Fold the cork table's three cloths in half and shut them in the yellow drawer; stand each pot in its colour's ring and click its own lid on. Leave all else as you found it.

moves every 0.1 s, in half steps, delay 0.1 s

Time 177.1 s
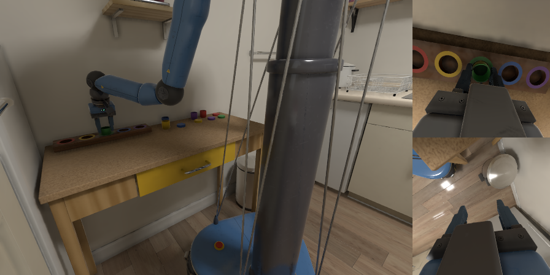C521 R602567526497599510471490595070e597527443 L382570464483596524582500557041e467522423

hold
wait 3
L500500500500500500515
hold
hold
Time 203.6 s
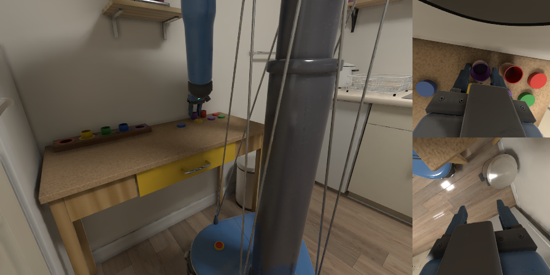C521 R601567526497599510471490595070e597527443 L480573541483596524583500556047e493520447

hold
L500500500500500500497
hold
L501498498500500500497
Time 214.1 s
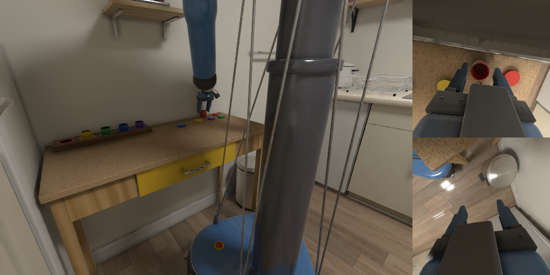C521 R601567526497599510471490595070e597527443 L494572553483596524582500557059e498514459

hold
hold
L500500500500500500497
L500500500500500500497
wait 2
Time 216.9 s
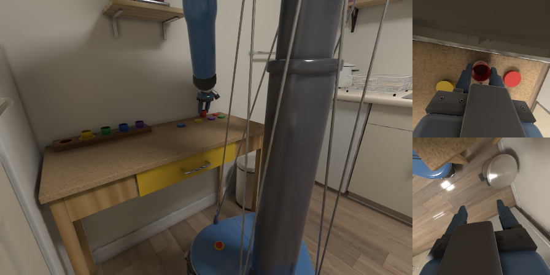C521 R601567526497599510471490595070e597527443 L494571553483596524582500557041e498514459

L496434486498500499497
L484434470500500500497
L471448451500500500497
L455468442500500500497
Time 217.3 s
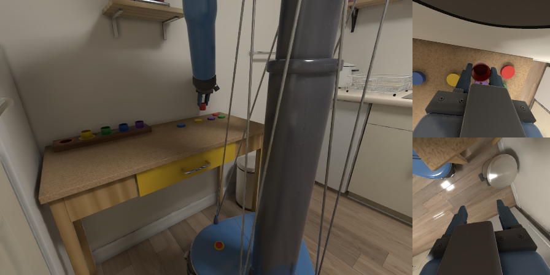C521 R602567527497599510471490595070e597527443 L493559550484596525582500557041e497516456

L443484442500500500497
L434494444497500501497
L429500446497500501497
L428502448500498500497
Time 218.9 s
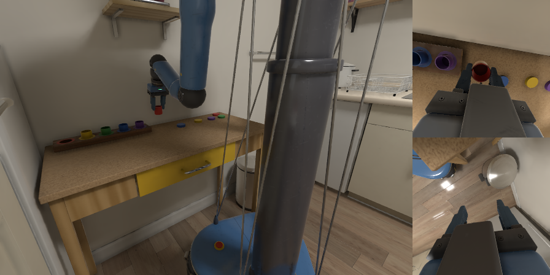C521 R601567526497599510471490595070e597527443 L433554502483595525583500556041e486525426

L428498448
L428500448499498502497
L431500447499498502497
L431498447500500500497
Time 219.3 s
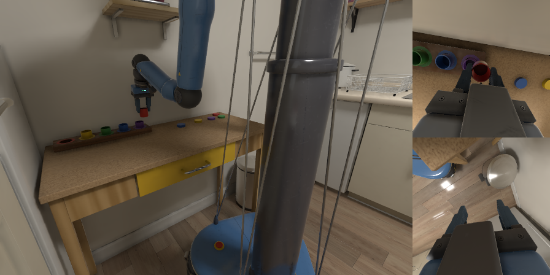C521 R601567526497599510471490595070e597527443 L417554490484596524582500557041e482525425

L428498448500500500497
L428500448
L428500448499500502497
L431500447499500502497
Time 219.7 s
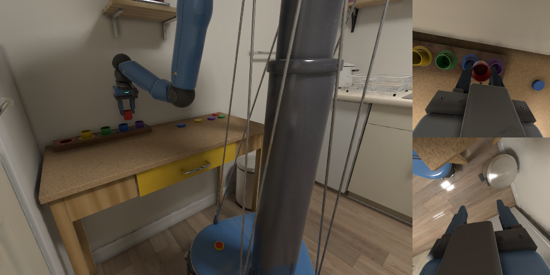C521 R602567526497599510471490595070e597527443 L402554479484596525582499557041e475524425

L431498447500500500497
L429498446500500500497
L428500448
L430500449497498501497
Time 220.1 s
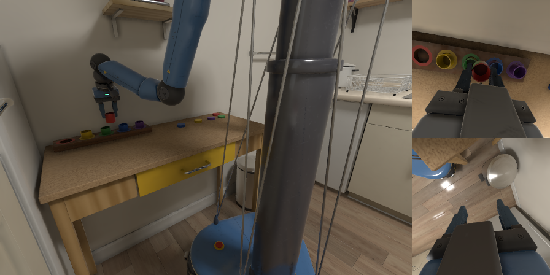C521 R602567526497599510471490595070e597527443 L386554467484596525583499556041e466522424

L430498449497498501497
L431498447500500500497
L431498447500500500497
L430502449
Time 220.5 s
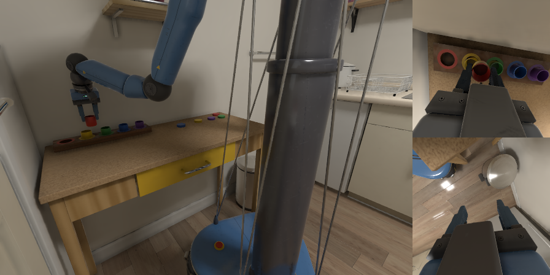C521 R601567526497599510471490595070e597527443 L370554455484596524582500557041e455517423

L430506449499500502497
L440516456499500502497
L454532467499500502497
L469540478500500500497
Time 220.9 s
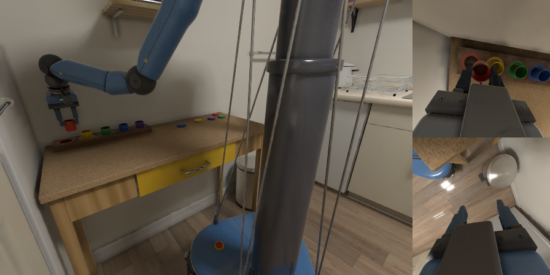C521 R601567526497599510471490595070e597527443 L355556444484596524582500557041e443511420

L485536489500498500497
L495524496499498502497
L500510500499500502497
L502500501500500500497
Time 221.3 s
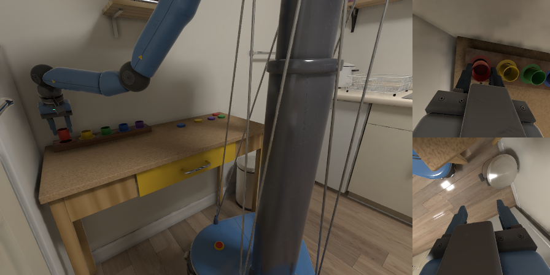C521 R601567526497599510471490595070e597527443 L351564441483596524582500557041e440509419

L500498500500500500497
L500500500
L500502500500500500497
L499504502500500500497
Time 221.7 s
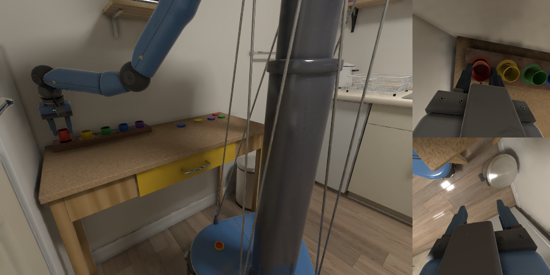C521 R601567526497599510471490595070e597527443 L351564441483596524582500557041e440509419

L499506502500500500497
L500508500500500500497
L500510500500500500497
L500512500500500500497
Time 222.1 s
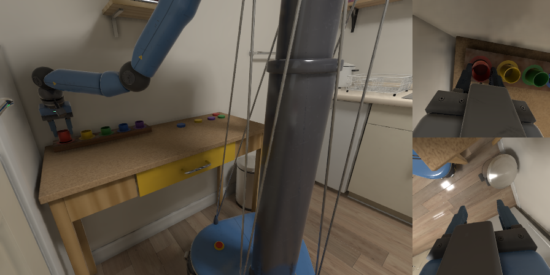C521 R601567526497599510471490595070e597527443 L351565441483596524582500557041e440509419

L500510500500500500497
L500510500500500500497
L500510500500500500497
L501508498500500500497
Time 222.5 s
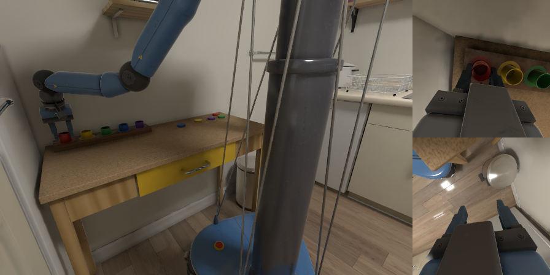C521 R601567526497599510471490595070e597527443 L350568441483596524582500557041e440509419

L501504498500500500497
L502504501500500500497
L502504501500500500497
L500504500500500500497
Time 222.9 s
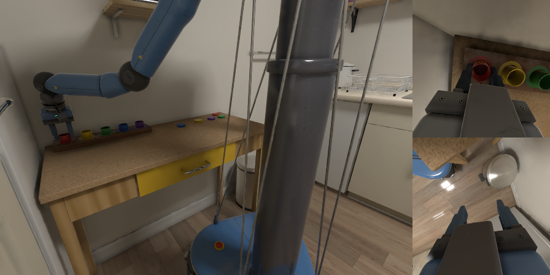C521 R601567526497599510471490595070e597527443 L351569441483596524582500557041e440509419

L500504500
L500506500
L500508500500500500497
L500500500
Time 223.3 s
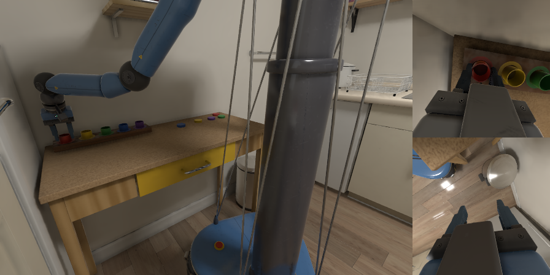C521 R602567526497599510471490595070e597527443 L351570441483596524582500557041e440508419

hold
hold
hold
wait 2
L500500500500500500515
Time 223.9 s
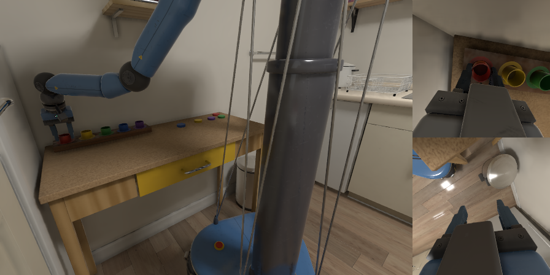C521 R602567526497599510471490595070e597527443 L351570441483596524582500557041e440509419

hold
hold
hold
hold
hold
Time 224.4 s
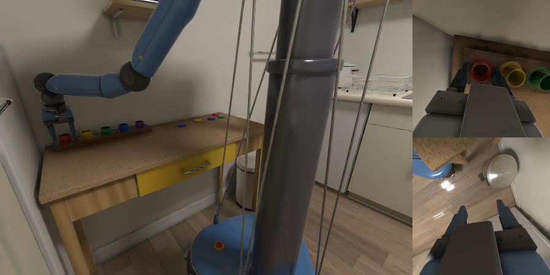C521 R601567526497599510471490595070e597527443 L351570441483596524582500557056e440509419

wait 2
L504482501
L513464504498500499504
L533456515495500496500
L554458527494500494500
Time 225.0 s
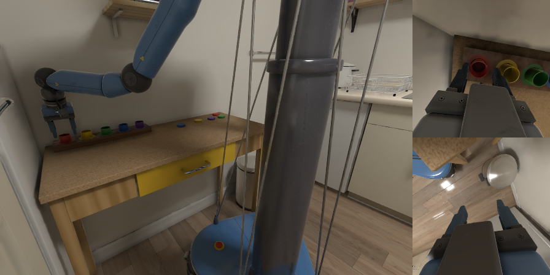C521 R601567526497599510471490595070e597527443 L353565442484596523582500557056e441510419

L569474540494500494500
L575492549495500494505
L578500552497500497500
L578502552497500497500
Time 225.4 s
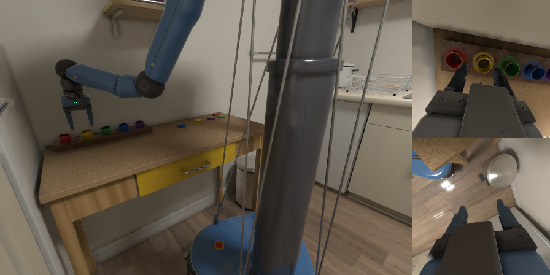C521 R602567526497599510471490595070e597527443 L368560451487597519582500557061e451515422

L579502550497500497500
L579500550497502497500
L578500552497502497500
L578502552497500497500
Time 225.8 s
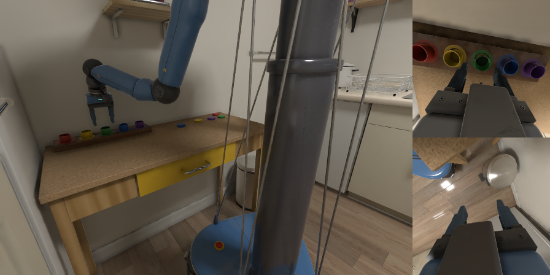C521 R601567526497599510471490595070e597527443 L386560463489598516583500556061e463521425

L579502550
L579502550499500497503
L578500552497500497500
L578500552497500497500
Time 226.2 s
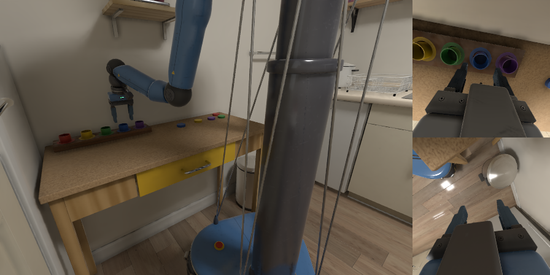C521 R601567526497599510471490595070e597527443 L403560474490599514582500557061e474524425

L578502552497500497500
L577502549497500495500
L577500549
L579500550499502497500
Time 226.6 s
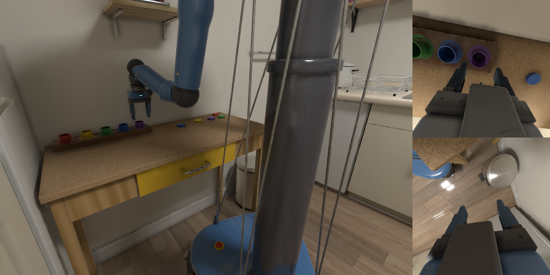C521 R601567526497599510471490595070e597527443 L420561485492599511582500557064e480525426

L582506545497502497500
L584510539497500497500
L585512535497500497500
L587512531
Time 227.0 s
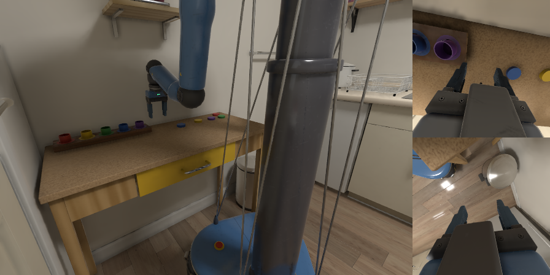C521 R601567526497599510471490595070e597527443 L439562495494599509582500557064e485525426

L585516531499500497500
L581520529499500497500
L569530528499500497500
L551538524
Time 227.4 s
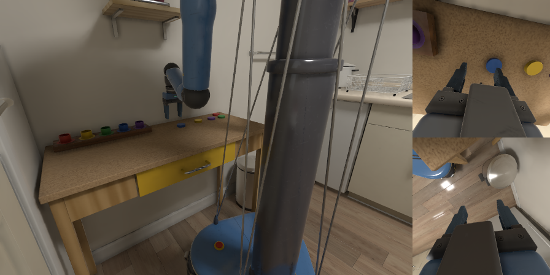C521 R602567526497599510471490595070e597527443 L457566502494600507582501557064e489526425

L533538521
L522530515501500498500
L510516507
hold
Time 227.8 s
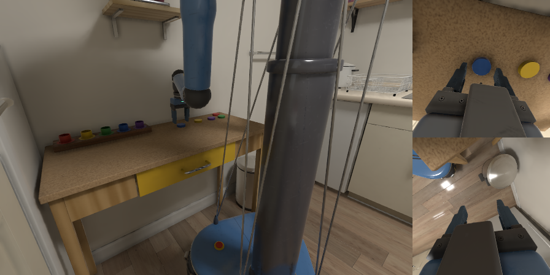C521 R601567526497599510471490595070e597527443 L464574506495600507582500557064e490526426

hold
hold
L500506500500500500497
L500512500
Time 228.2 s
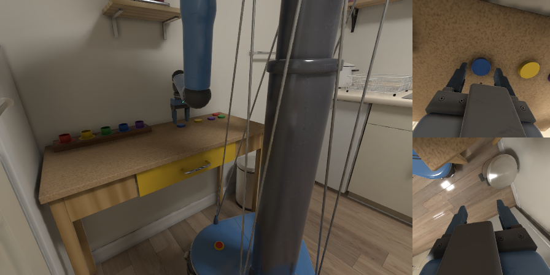C521 R601567526497599510471490595070e597527443 L464574506496600507582500557064e490526426

L500514500
L500516500500500500497
L500516500
L500512500
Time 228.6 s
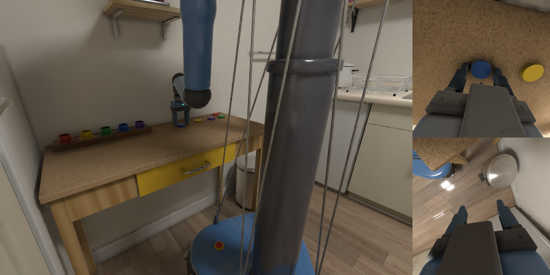C521 R601567526497599510471490595070e597527443 L464578506496600507582500557060e490526426

hold
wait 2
L500500500500500500494
hold
hold
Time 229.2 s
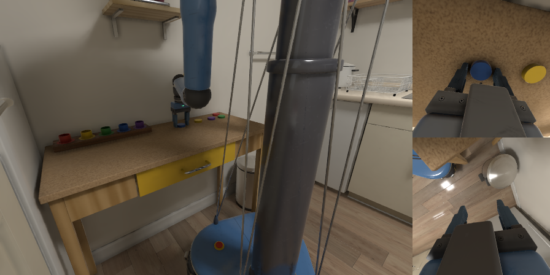C521 R601567526497599510471490595070e597527443 L464579506496600507582500557060e490526426

hold
L500498500500500500494
hold
L500500500500500500494
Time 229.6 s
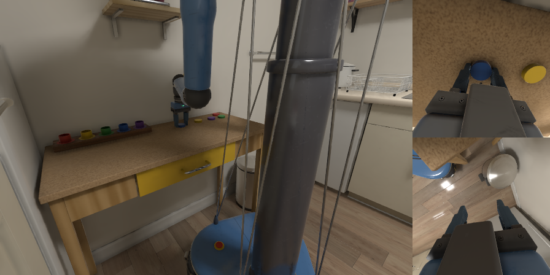C521 R601567526497599510471490595070e597527443 L464579506496600507582500557048e490526426

hold
L500500500500500500494
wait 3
L499482497
L493464496
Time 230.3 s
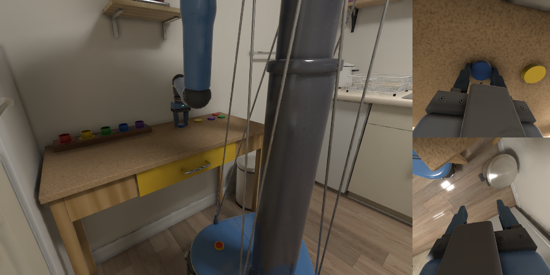C521 R601567526497599510471490595070e597527443 L464578506496600507582500557047e490526426

L475452492
L456448486
L440454479
L430466476
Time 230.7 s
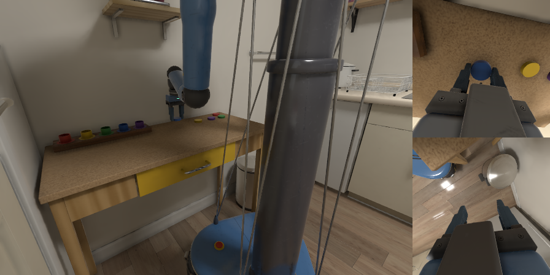C521 R602567526497599510471490595070e597527443 L457568503496600507582499557047e489526426

L424476474
L423480472
L423482472
L424484470
